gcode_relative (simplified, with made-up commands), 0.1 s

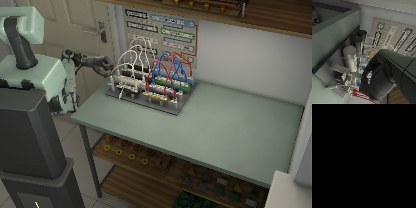R 706 -6 127, -37 -82 -43, 91 -41 1, 0, tips 21 48 130, 25 64 131, 8 55 76, -13 52 68. Base. Camera -783 -624 1249, 74 18 -65, 21 -98 -4

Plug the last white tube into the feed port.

G91 G1 X0.0 Y0.3 Z-1.6
